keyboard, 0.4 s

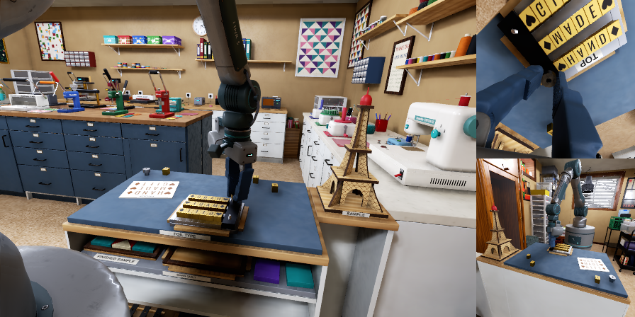R -2 275 585, -3 100 6, -50 -6 86, 22. Base. Camera 340, 1 30 96, 100 -3 0

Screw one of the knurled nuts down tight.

> d9 e48 j1 x22
